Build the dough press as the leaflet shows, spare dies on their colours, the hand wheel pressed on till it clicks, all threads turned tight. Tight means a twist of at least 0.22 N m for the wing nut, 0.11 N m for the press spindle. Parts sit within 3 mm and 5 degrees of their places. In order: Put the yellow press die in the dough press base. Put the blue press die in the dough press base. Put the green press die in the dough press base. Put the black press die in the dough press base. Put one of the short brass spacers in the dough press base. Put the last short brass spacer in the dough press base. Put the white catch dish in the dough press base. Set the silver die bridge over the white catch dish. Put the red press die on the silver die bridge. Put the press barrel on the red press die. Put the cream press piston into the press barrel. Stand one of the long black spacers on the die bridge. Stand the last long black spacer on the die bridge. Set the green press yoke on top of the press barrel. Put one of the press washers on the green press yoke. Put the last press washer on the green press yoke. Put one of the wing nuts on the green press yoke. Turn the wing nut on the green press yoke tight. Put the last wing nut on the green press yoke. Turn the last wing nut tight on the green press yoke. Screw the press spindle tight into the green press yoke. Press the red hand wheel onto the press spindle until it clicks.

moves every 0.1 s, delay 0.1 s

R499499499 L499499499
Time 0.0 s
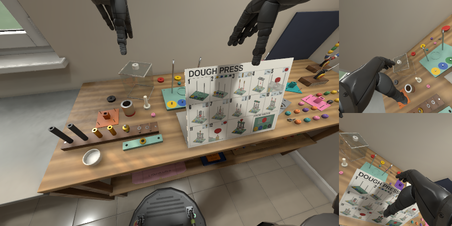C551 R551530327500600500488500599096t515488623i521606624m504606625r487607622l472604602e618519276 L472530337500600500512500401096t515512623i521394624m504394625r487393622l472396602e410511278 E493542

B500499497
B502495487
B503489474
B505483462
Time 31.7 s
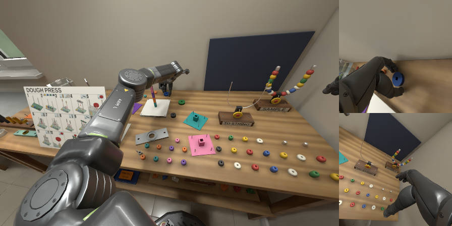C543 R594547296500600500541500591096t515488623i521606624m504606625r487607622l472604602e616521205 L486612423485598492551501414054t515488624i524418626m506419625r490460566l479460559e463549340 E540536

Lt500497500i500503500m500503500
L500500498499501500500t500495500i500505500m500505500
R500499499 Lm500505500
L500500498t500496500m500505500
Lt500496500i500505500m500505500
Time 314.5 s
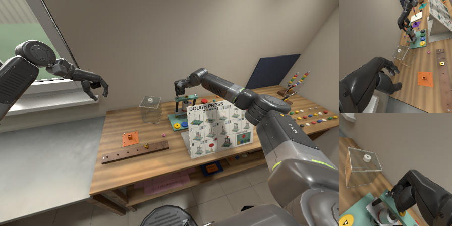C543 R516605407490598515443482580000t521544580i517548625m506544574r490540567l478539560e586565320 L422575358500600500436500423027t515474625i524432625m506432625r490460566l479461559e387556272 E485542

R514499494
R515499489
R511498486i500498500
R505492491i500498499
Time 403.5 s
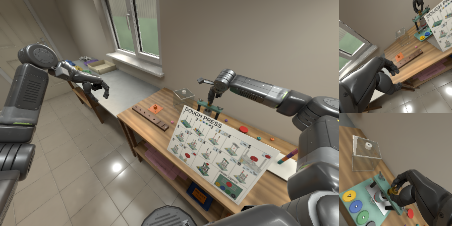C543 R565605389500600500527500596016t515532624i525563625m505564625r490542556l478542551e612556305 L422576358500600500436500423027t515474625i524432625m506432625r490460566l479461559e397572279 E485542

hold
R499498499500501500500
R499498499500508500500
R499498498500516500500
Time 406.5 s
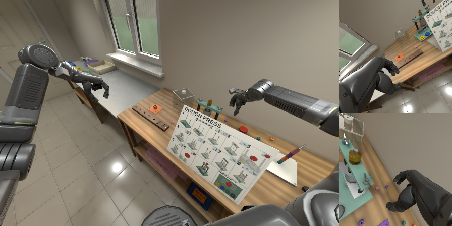C543 R602615380500600500516500599066t515506624i524587626m506587625r490541566l478539560e627557284 L421577359500600500436500423027t515474625i524432625m506432625r490460566l479461559e397572279 E485542

R540539493500488500500
R539539493500488500500
R539539493501487499500
R538538493501487499500
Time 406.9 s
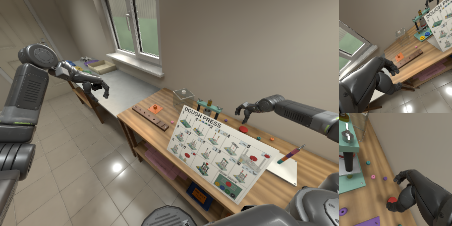C543 R618631378499600499499501600066t515506624i524587626m506587625r490541566l478539560e629558280 L421576359500600500436500423027t515474625i524432625m506432625r490460566l479461559e397572279 E485542

R536536494501489499500
R526528496501492500500
R515521497500494500500
R505511498
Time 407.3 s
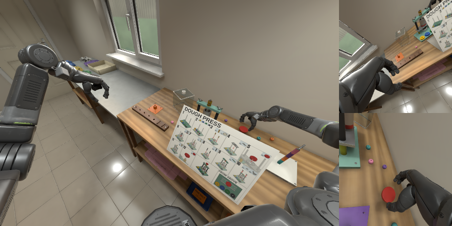C543 R631645376500600500486500599066t515506624i524587626m506587625r490541566l478539560e627563282 L421576359500600500436500423027t515474625i524432625m506432625r490460566l479461559e397572279 E485542

hold
hold
hold
hold
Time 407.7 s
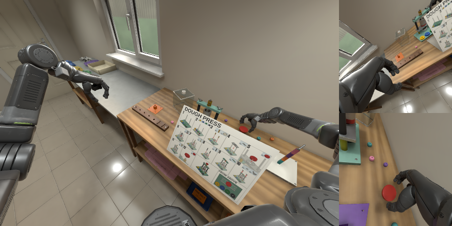C543 R632647376500600500484500599066t515506624i524587626m506587625r490541566l478539560e626565284 L421576359500600500436500423027t515474625i524432625m506432625r490460566l479461559e397572279 E485542

R499506499
R499514499
R499518499501499500500
R499514499
R499508499
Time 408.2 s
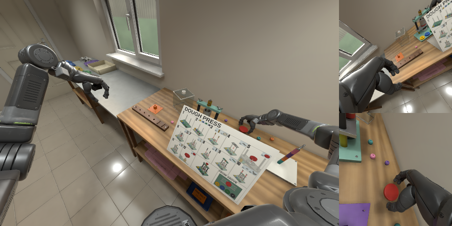C543 R632652376500600500483500599066t515506624i524587626m506587625r490541566l478539560e625567285 L421577359500600500436500423027t515474625i524432625m506432625r490460566l479461559e397572279 E485542

hold
hold
hold
R499498499500501500500t500506500i500496500m500495500
hold
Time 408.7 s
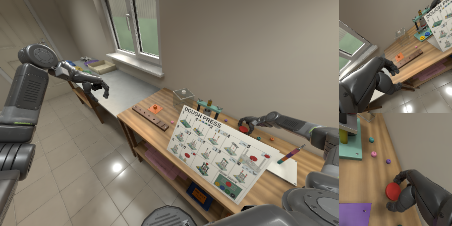C543 R632654376500600500483500599066t515506624i524587626m506587625r490541566l478539560e624569286 L421576359500600500436500423027t515474625i524432625m506432625r490460566l479461559e397572279 E485542

Rt500505500i500496500m500495500
Rt500504500i500495500m500495500
Rt500504500i500495500m500495500
Rt500504500i500495500m500495500
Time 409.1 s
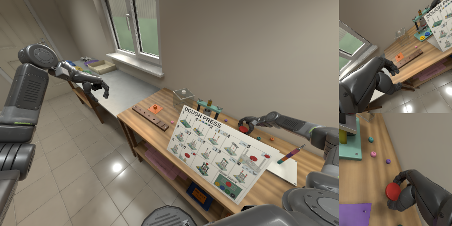C543 R632654376500600500484500599054t515512624i524582626m506581625r490541566l478539560e624569286 L421577359500600500436500423027t515474625i524432625m506432625r490460566l479461559e397572279 E485542

Rt500499500i500495500m500501500
Rt501504500i500498500m500499500
Rt501514499i499495499m500495499r500500498l501500498
Rt502523497i499491499m500490498r500500497
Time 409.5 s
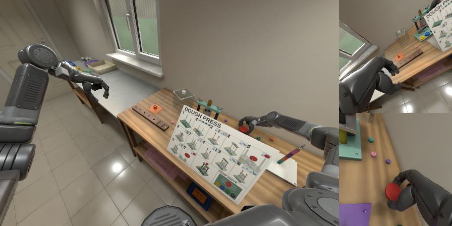C543 R632654376500600500484500599051t515513624i524578626m506579625r490541566l478539560e624569286 L421576359500600500436500423027t515474625i524432625m506432625r490460566l479461559e397572279 E485542

Rt502524495i499489498m500489497l501500497
Rt502524495i499487498m500487497r500500497
Ri499486498r500500497l501500497
Rr500500497
Rt501523495r500500497l500500498
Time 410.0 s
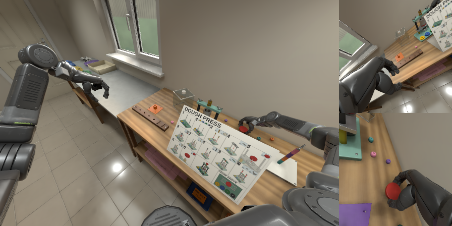C543 R632654376500600500484500599048t515516624i524578625m507578625r490540562l479539556e624569286 L421576359500600500436500423027t515474625i524432625m506432625r490460566l479461559e397572279 E485542

R499492498i498487498l500500498
R499481498m499488497r500501497l500500498
R500466499
R500452499t502524495l500501498
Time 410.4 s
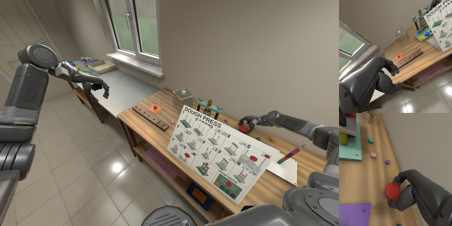C543 R632652376500600500484500599048t515515624i524578625m507578625r490540558l479539553e625567285 L421577359500600500436500423027t515474625i524432625m506432625r490460566l479461559e397572279 E485542

R496443499500499500500
R492439500500498500500r499501499l500501499
R483441503500496500500e506492490
R474446505500494500500
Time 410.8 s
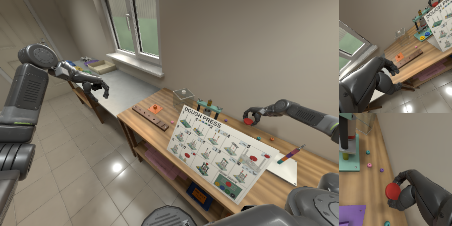C543 R631631376500600501482499598048t515515624i524578625m506578625r490541557l479540551e629560279 L421576359500600500436500423027t515474625i524432625m506432625r490460566l479461559e397572279 E485542

R464454506499492500500r500501499l500501500
R456460508500490500500
R449469510500489500500
R445474511500488500500
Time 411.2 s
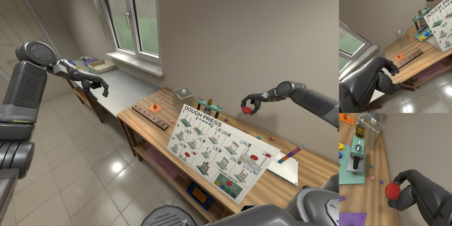C543 R618611379500600500472500596047t515515624i524578625m506578625r490542556l478541551e629557279 L421575358500600500436500423027t515474625i524432625m506432625r490460566l479461559e397571279 E485542

R444477510500488500500
R443478510500488500500
R445479510500488500500e485497526
R444478510500487501500e482494529
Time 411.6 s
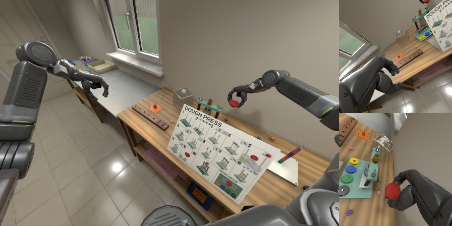C543 R596602383501600500457500590047t515515624i524578625m506578625r490543556l478541551e625557287 L421575358500600500436500423027t515474625i524432625m506432625r490460566l479461559e397571279 E485542

R444478510500487501500e480496528
R446479510500488500500e478497528
R454484508500490500500
R468492505500493500500
